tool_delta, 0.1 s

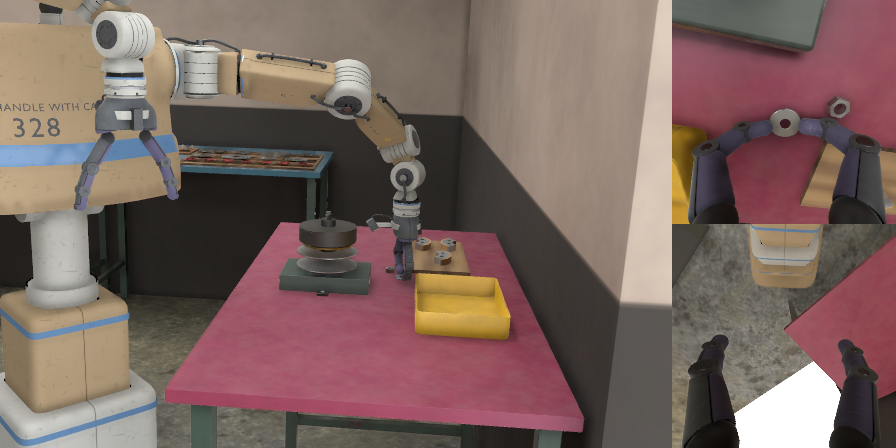R -306 233 1113, 0 100 0, 76 0 65, 126, tips 0 -74 146, 0 74 147. L 166 509 1616, 0 100 0, -13 0 99, 27, tips 0 23 130, 0 -20 130. Base. Camera 513, 1 23 97, 100 -3 0

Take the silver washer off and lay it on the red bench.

R500500500 L500500504500500500485t500497499i500505498 B500500500
